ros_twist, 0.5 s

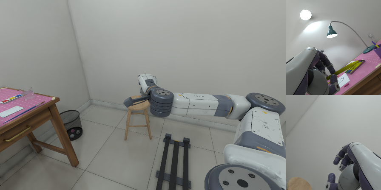R 518 -420 186, 67 -36 -64, 57 -31 76, 12, tips 17 28 107, 18 66 108, 7 43 74, -10 40 66, -22 39 60. L 557 299 174, 74 19 -65, -63 -16 -76, 0, tips 18 -37 106, 19 -52 108, 7 -45 63, -10 -43 56, -22 -42 51. Base. Head -43 29. Camera 117 -61 441, 64 -60 -48, -68 -73 0

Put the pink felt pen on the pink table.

right_twist: {linear: {x: 0.000, y: 0.000, z: 0.000}, angular: {x: 0.00, y: 0.00, z: 0.00}}
right_gripper: {position: 0.012}
right_thumb: {thumb_x: 0.000, thumb_y: 0.000, thumb_z: 0.000}
right_index: {index_x: 0.000, index_y: 0.000, index_z: 0.000}
right_middle: {middle_x: 0.000, middle_y: 0.000, middle_z: 0.000}
right_ring: {ring_x: 0.000, ring_y: 0.000, ring_z: 0.000}
right_little: {little_x: 0.000, little_y: 0.000, little_z: 0.000}
left_twist: {linear: {x: 0.000, y: 0.000, z: 0.000}, angular: {x: 0.00, y: 0.00, z: 0.00}}
left_gripper: {position: 0.000}
left_thumb: {thumb_x: 0.000, thumb_y: 0.000, thumb_z: 0.000}
left_index: {index_x: 0.000, index_y: 0.000, index_z: 0.000}
left_middle: {middle_x: 0.000, middle_y: 0.000, middle_z: 0.000}
left_ring: {ring_x: 0.000, ring_y: 0.000, ring_z: 0.000}
left_little: {little_x: 0.000, little_y: 0.000, little_z: 0.000}
cmd_vel: {linear: {x: -0.008, y: 0.012}, angular: {z: -0.344}}
head: {pan: 0.00, tilt: 0.00}
